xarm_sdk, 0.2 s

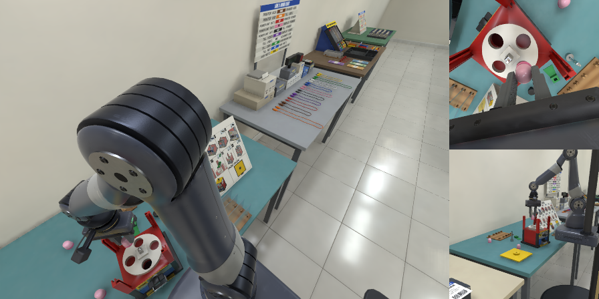R 356 137 982, -1 0 -100, 64 77 0, 25. Base. Camera -5 92 1560, 47 -54 -70, -75 -66 0
arm.set_servo_cartesian([355.8, 137.0, 982.5, -179.9, -0.5, 140.5])
arm.set_gripper_position(195)
base.move(0.0, 0.0, 0.0)

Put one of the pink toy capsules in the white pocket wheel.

arm.set_servo_cartesian([362.3, 121.8, 957.0, -179.8, 0.0, 138.0])
arm.set_gripper_position(172)
base.move(0.0, 0.1, 0.0)
